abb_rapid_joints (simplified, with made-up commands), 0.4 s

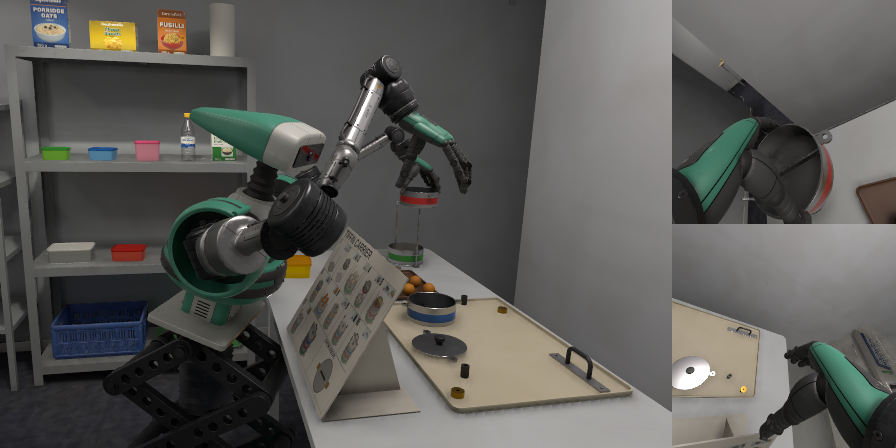R joints 130 37 -57 97 81 -115 55, 495 -136 1169, 0 0 -100, 100 0 0, 96, tips 15 -12 123, 21 106 124, 4 106 125, -13 107 122, -28 104 102. L joints 65 95 -17 70 77 -83 8, 442 708 1024, 1 0 -100, -83 -56 -1, 96, tips 16 24 117, 21 -115 119, 4 -115 121, -13 -112 119, -28 -105 102. Torso joints 125. Base. Camera 516 -1195 1312, -18 96 -21, 98 20 3
T_ROB_R: MoveAbsJ [130.0,37.4,-57.2,97.3,81.1,-115.1,54.8], v10, fine, tool0;
T_ROB_R: g_MoveTo 96.0;
T_ROB_R: Set_thumb [15.0,-12.0,123.1];
T_ROB_R: Set_index [21.1,105.6,124.2];
T_ROB_R: Set_middle [4.0,106.3,125.3];
T_ROB_R: Set_ring [-12.5,106.7,121.6];
T_ROB_R: Set_little [-28.1,104.4,102.2];
T_ROB_L: MoveAbsJ [64.6,94.9,-16.9,69.5,76.6,-83.0,7.5], v10, fine, tool0;
T_ROB_L: g_MoveTo 96.0;
T_ROB_L: Set_thumb [15.7,23.5,117.1];
T_ROB_L: Set_index [21.2,-115.2,118.8];
T_ROB_L: Set_middle [4.3,-115.2,120.8];
T_ROB_L: Set_ring [-12.8,-111.9,118.7];
T_ROB_L: Set_little [-28.1,-104.8,101.9];
Set_torso [125.2];
Set_base [0.0,0.0,0.0];

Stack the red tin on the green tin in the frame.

T_ROB_R: MoveAbsJ [129.9,37.6,-57.1,97.6,81.2,-115.1,54.8], v10, fine, tool0;
T_ROB_L: MoveAbsJ [79.5,81.9,-7.8,51.2,54.0,-90.0,-11.2], v300, fine, tool0;
T_ROB_L: Set_thumb [11.6,9.5,121.1];
T_ROB_L: Set_index [19.4,-94.6,124.8];
T_ROB_L: Set_middle [4.3,-103.3,123.0];
T_ROB_L: Set_ring [-10.8,-103.0,121.7];
T_ROB_L: Set_little [-28.4,-106.1,101.0];
